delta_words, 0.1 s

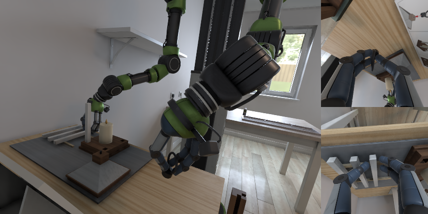R -306 283 683, -12 93 -35, 90 -5 -43, 22, tips 0 -20 145, 12 19 147, -12 19 147. L 40 184 301, -12 96 26, -95 -4 -29, 5, tips 0 10 145, 12 -12 148, -12 -11 147. Base. Camera 314, 2 20 98, 99 -11 0

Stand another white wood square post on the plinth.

R down 4 tipaway 0 close 1t500500500i500500500m500500500 L right 0 close 5t500470481i500527485m500526486 B500500500
